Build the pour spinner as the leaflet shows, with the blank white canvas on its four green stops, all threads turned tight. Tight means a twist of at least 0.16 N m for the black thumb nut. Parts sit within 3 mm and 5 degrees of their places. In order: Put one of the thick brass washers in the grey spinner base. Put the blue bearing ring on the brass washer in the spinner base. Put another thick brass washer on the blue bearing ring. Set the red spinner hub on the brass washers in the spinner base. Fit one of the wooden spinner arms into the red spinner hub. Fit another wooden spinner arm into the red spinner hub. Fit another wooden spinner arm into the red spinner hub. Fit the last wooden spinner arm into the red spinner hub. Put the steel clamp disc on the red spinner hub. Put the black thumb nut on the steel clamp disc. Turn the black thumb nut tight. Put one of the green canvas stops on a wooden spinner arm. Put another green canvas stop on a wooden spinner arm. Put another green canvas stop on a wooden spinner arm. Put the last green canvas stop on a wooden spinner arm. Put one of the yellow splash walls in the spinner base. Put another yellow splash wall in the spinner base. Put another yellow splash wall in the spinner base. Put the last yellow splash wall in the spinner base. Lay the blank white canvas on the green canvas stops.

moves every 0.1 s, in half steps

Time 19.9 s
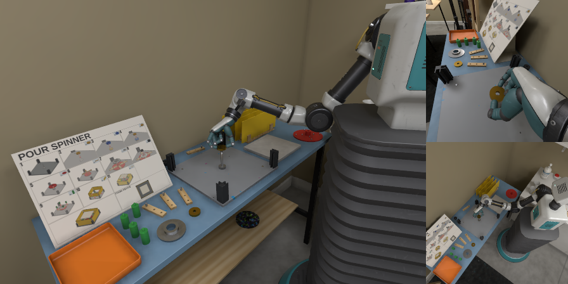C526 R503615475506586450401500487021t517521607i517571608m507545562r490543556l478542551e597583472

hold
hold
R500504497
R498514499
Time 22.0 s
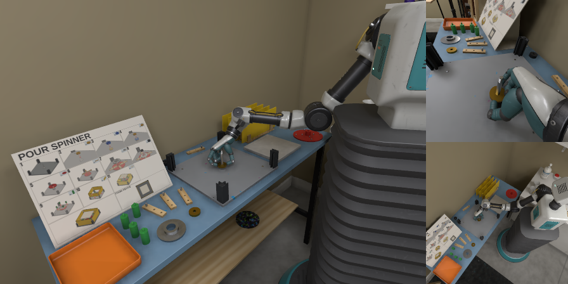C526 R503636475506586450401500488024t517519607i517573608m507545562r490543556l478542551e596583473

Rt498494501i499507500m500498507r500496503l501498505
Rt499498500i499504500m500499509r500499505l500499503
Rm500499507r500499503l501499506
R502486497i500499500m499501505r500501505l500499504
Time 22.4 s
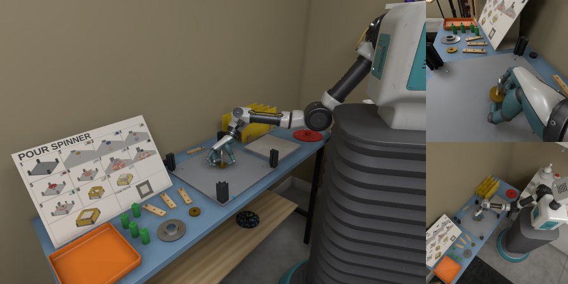C526 R503636475506586450401500488031t516515608i516579608m507543571r490541560l478540555e596583473

R502464497
R500436497m500501502r500501503l500499502
R500408497m500500501r500500502
R502404497l501500501
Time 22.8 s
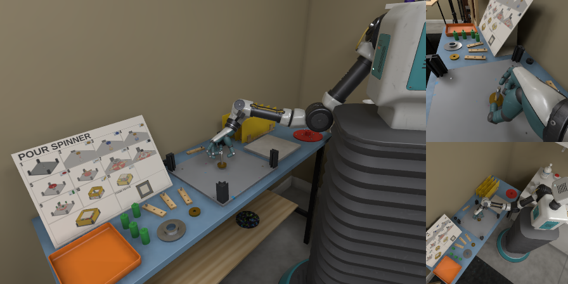C526 R502627475506587450401500488031t516515607i516578608m506544574r490541564l478539559e597583472

R502422497
R502452497r500499501
R501476498
hold
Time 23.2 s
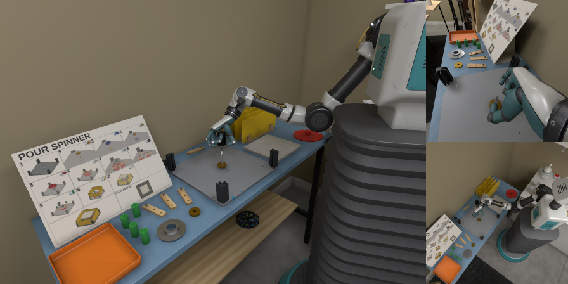C526 R503613475506587450401500488031t516515607i516578608m506544574r490541565l479539559e596583472

hold
hold
Rt500500501i500501502m500500501
Rt502496508i500507510m500501512
Rt502487515i502517516m499514535
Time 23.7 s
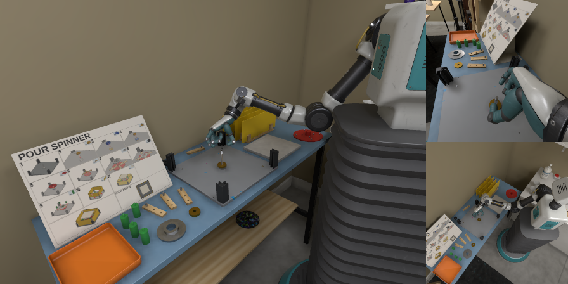C526 R503613475506586450401500488032t516514609i516580611m506543577r490540566l479539559e596583472

Rt498478515i505523514m499536547
Rt499478508i506516507m500557538
Ri506506501m501545517
Rt500494498i504503499m501527502
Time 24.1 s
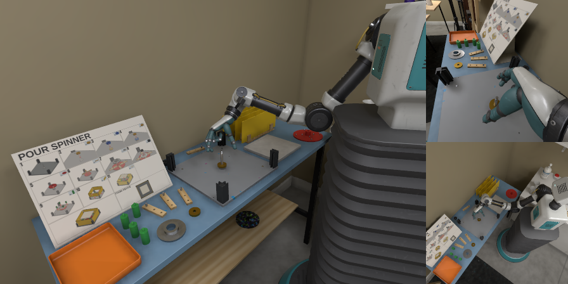C526 R503613475506586450401500488093t516490624i521602625m505594626r490540566l479539559e596583473

Rm501513499
hold
hold
hold
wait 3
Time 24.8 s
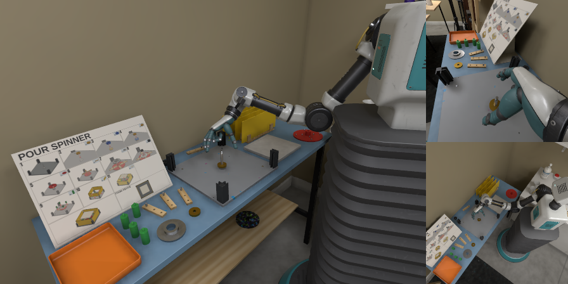C526 R503613475506586450401500488096t515488623i524605624m506606625r490540566l479539559e596583473

hold
R502496501t500501501i500499501m500498500
R506498519501506498500t500519502i500483501m500488500
R513498544502512497500t500518501i500484501m500487500
R523498574504518495500t500514500m500488500
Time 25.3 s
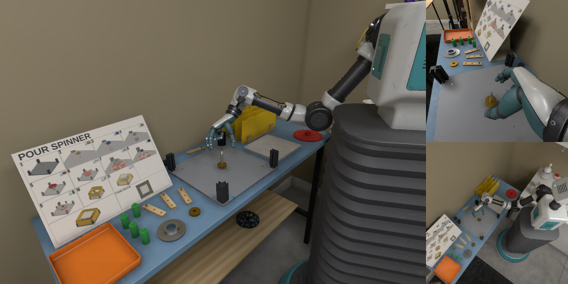C526 R504613481505587451400502494073t515504625i524590625m506595625r490540566l479539559e598583475

R530496594505522494500t500508499i500497499m500488500
R536494603505524494500i500494500m500490500
R538488604505526494500m500495500
R540482601506524495500t500503500i500498500m500500501
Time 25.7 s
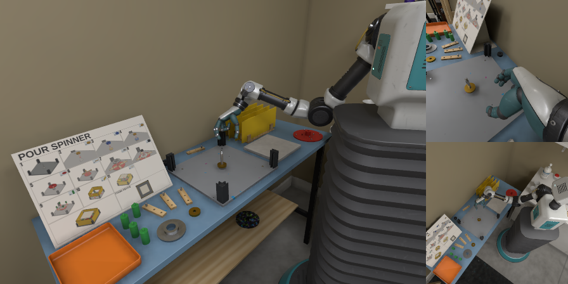C526 R511612504500588453401506512060t515510624i524585625m506585625r490540566l479539559e605584489

R540476598508524493500t500507500i500497500m500499500r500500499l500500499
R541470599506524495500t500502500i500498500r500500501l500499500
R544468596506524495500t500499500i500499500l500500501
R548462594508524496500m500499500r500500501l500500501
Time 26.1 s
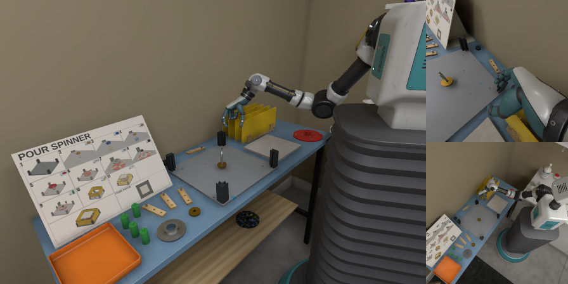C526 R520607525496591458405509529057t515512624i524583625m506584625r490540566l479539560e614581503

R546456590508524496500m500499500
R548450587508524496500
R546444583508524499500
R545436580508524499500
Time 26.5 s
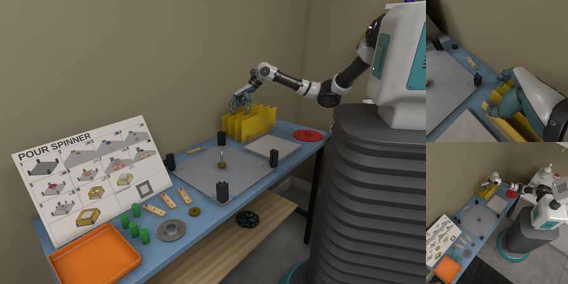C526 R530596544490593464412509546058t515511624i524584625m506584625r490540566l479539560e625574517

R547434574508522499500
R547430569510520497500
R545434567510520497500
R544466569510516497500
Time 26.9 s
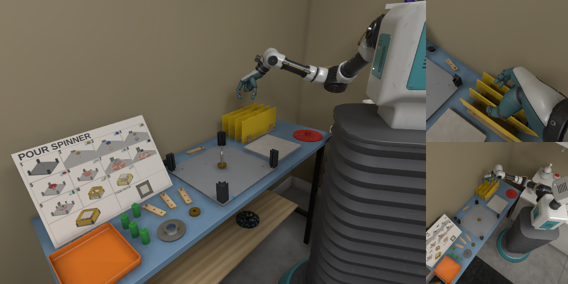C526 R539583560487595472420506559058t515511624i524584625m506584625r490540566l479539560e636562530

R543506573511512495500
R545532580510510493500
R549542583510508493500
R553544580512508494500
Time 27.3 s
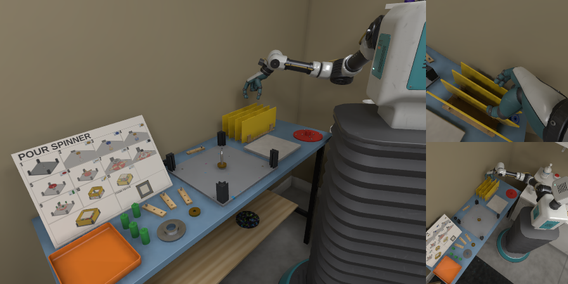C526 R549591577490597480424506565058t515511624i524584625m506584625r490540566l479539560e644554534

R557540581512508494500
R563536580513506492500
R564532579516506492500
R567526578516506492500
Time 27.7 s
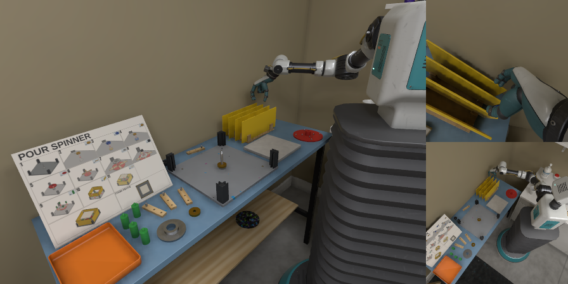C526 R562599595495599490428503569058t515511624i524584625m506584625r490540566l479539560e649550536

R569522578516506492500
R565524567515506493500
R556532556515506493500
R535550533
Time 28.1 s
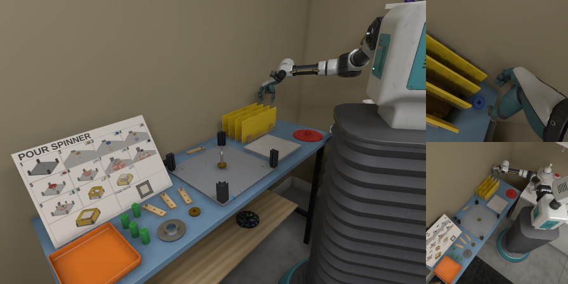C526 R576606610499600500431500572058t515511624i524584625m506584625r490540566l479539560e652548537

R515572511
R503586500
R498586496
R496568495
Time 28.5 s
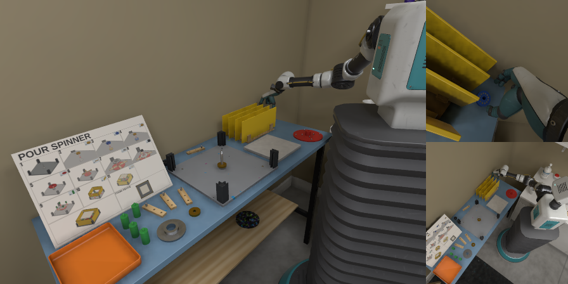C526 R576624611499600500431500572058t515511624i524584625m506584625r490540566l479539560e644559532

R498550493
R501522496503500500500
hold
R502496497
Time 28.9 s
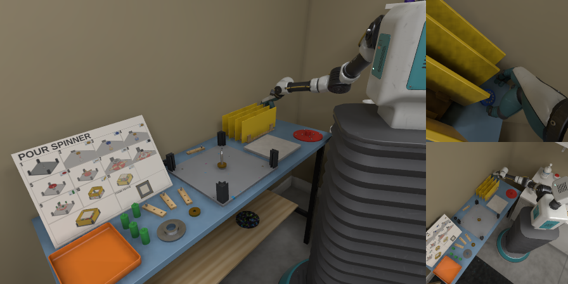C526 R576629611500600501431499572058t515511624i524584625m506584625r490540566l479539560e640563529

R501496496
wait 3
R500494497
hold
hold
R501494496
hold
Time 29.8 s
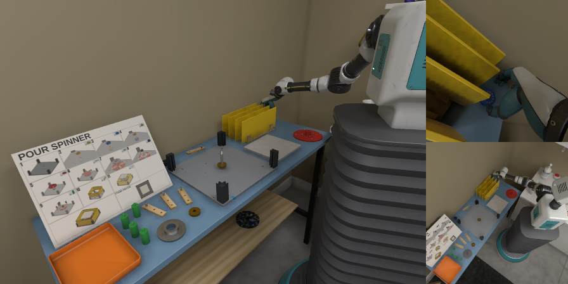C526 R576628611499600501431499572058t515511624i524584625m506584625r490540566l479539560e640563529

R501506496
R501526491498500499500
R500536490
R501532496
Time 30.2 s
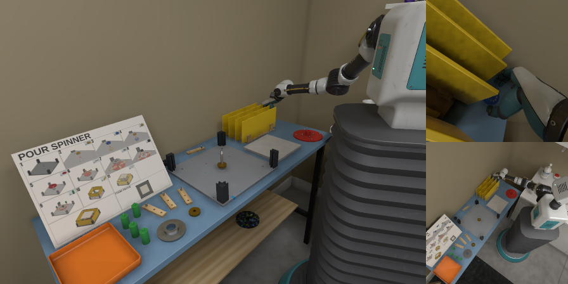C526 R576633610500600500431500572058t515511624i524584625m506584625r490540566l479539560e637564528

R500520497
R501506496
hold
hold
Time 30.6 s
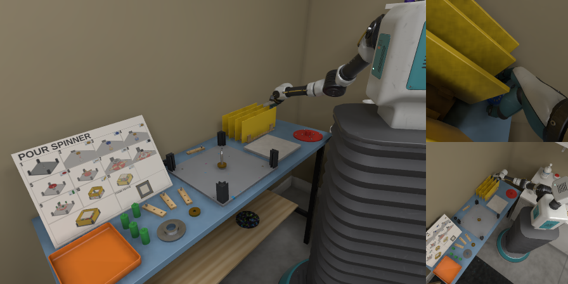C526 R576637610500600500431500572058t515511624i524584625m506584625r490540566l479539560e634565527

Rt500512500i500488500m500488500
hold
Rt500512500i500488500m500488500
Rt500502500i500501500m500500499r500500499l500500499
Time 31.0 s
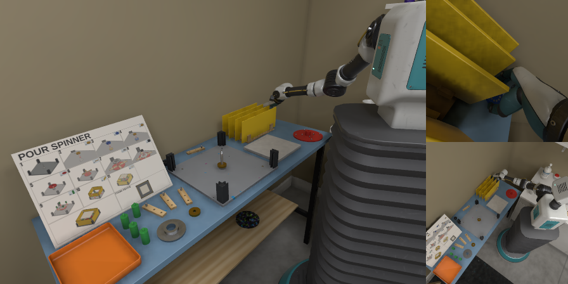C526 R576637610500600500431500572041t515517625i524574625m506575626r490540566l479539560e634565527

Rt500509499i499500500m500498499r500500497l500500498
Rt501516497i499497499m500496498l501500497
Ri499494499m500493498r500500497
Rt501517496i499490498m500489497r500500497l501501497
Rt501516497r500500497
